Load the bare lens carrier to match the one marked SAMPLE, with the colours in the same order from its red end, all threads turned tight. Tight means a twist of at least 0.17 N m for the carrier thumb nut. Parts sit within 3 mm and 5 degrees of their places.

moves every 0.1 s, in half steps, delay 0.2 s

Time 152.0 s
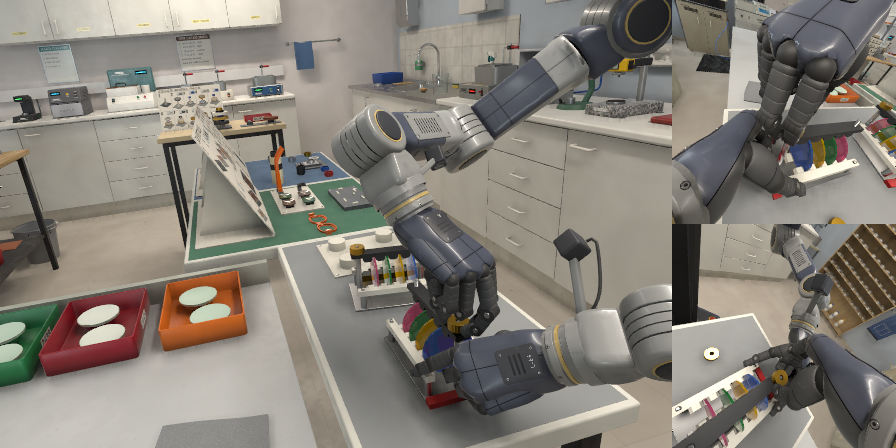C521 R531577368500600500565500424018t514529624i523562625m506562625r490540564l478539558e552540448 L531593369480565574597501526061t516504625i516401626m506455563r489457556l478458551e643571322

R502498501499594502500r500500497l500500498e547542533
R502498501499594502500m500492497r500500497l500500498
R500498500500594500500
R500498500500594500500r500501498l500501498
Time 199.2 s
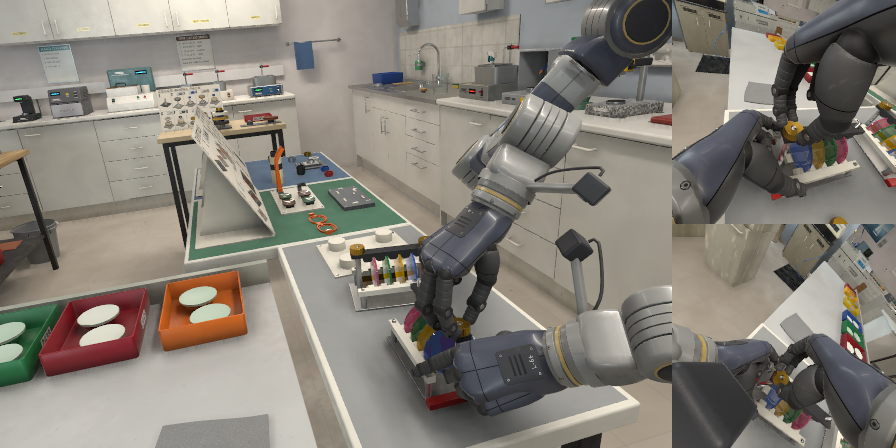C521 R532577367500600500405500470015t509532623i523560624m506564624r490543556l478542551e563553448 L531593368480565574597501525061t516504625i516402626m506455563r489457556l478458551e643570321

hold
Rt515529488i498487495m500491496
R499496497499502502500
hold
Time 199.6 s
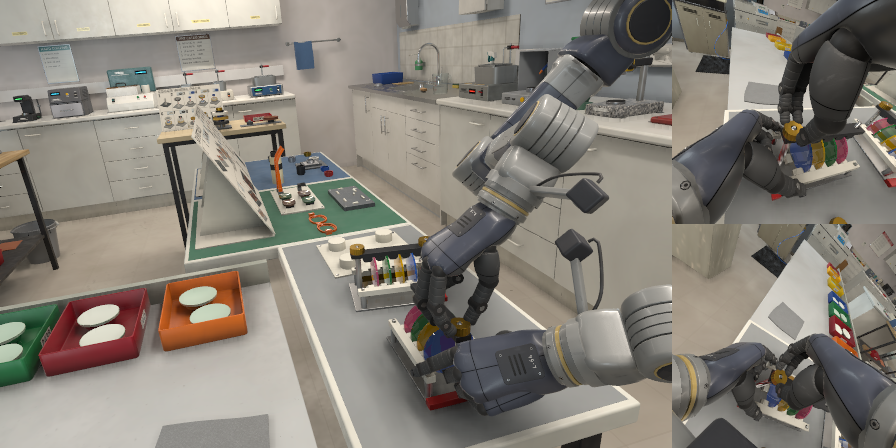C521 R531577368500600500402500483015t510532623i524562624m505561623r490543556l478542551e563553446 L531593368480565574597501525061t516504625i516402626m506455563r489457556l478458551e643571321

R499496497499504502500t515529487
R499498497500518500500
R499498497500530500500
R499496497499522502500t516529487i496486495m500492497
hold
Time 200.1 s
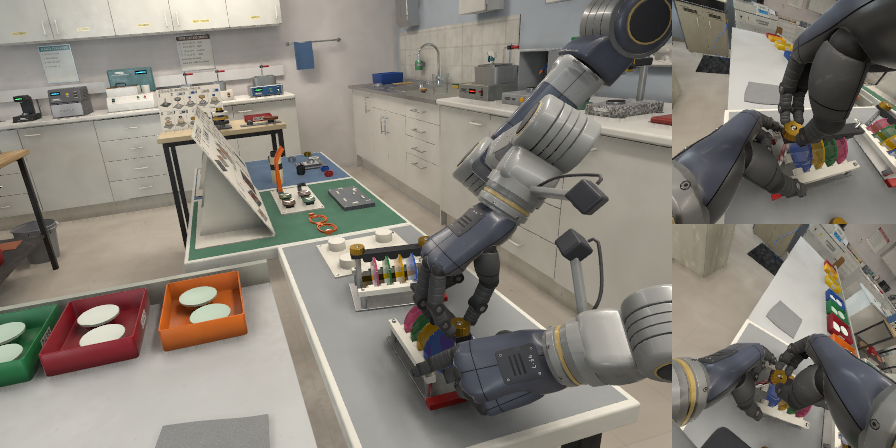C521 R531577368501600500400501491014t510532623i524562624m505561623r490543556l478542551e563553443 L531593368480565574597501525061t516504625i516402626m506455563r489457556l478458551e643571321

Rt518529488
hold
R500498496497504501500
R500498494497518501500t517529487m500496498
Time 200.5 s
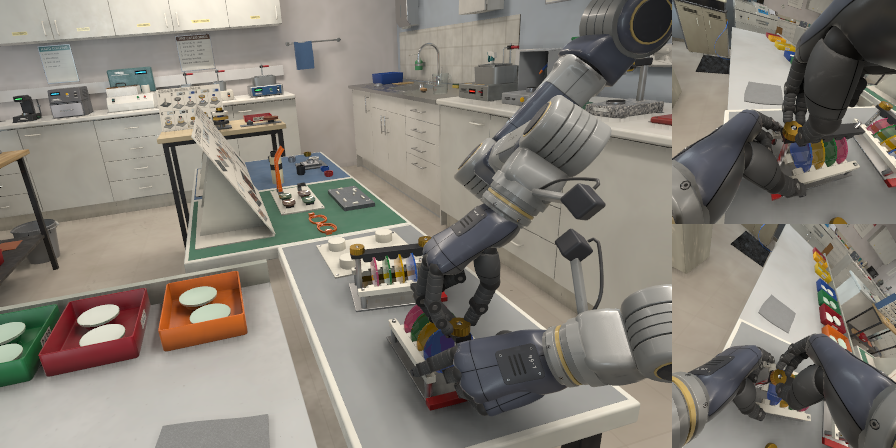C521 R531577368500600500400500497015t510532623i523563624m506560623r490543556l478542551e563553442 L531593368480565574597501525061t516504625i516402626m506455563r489457556l478458551e643570321

R499498491500530500500
R498496489500522500500i499484494m500499500
hold
R498498493
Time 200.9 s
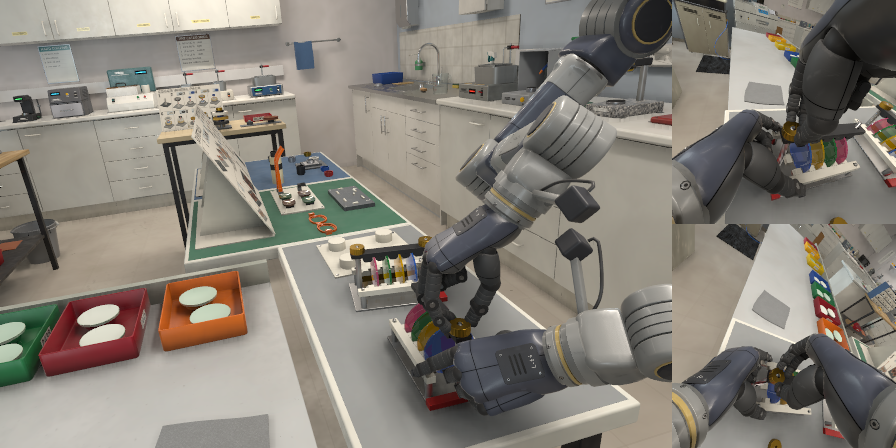C521 R531577368501600501401501511012t512533623i522563625m506557622r490543556l478542551e563553438 L531593368480565574597501525061t515504625i516402626m506455563r489457556l478458551e643570321

hold
Rt512521493i498487496
Rt505507498i499496499m500499500
Rt500499500i500501500m500501500
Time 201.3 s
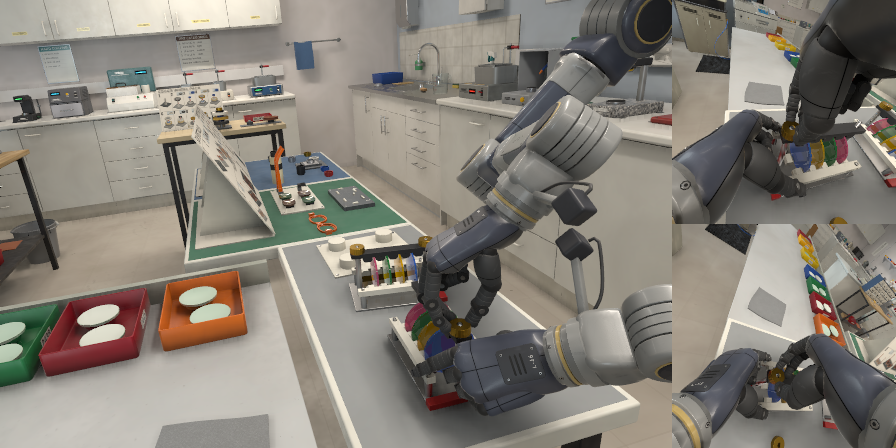C521 R531577368501600501401501513012t512533623i523564625m506557622r490543556l478542551e563553438 L531593368480565574597501525061t516504625i516401626m506455563r489457556l478458551e643570321

Rt501498500i500502500m500502500
Rt503498500i500504500m500504500
Rt504498500i500505500m500504500
Rt504490500i500510500m500513501r500498504l500499502
